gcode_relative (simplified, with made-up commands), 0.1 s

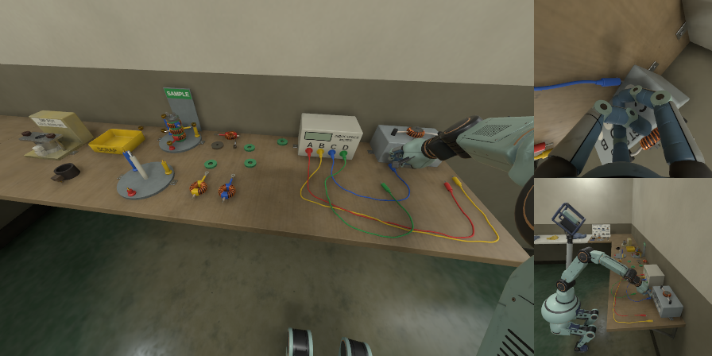R 684 -174 861, 63 4 -78, 78 4 63, 10, tips 0 28 102, 5 -1 138, -5 -4 138. Base. Camera 101 222 1279, 70 11 -70, 15 -99 0

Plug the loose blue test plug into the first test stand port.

G91 G1 X0.0 Y0.0 Z0.0 A0.0 B0.0 C0.0 S15.4
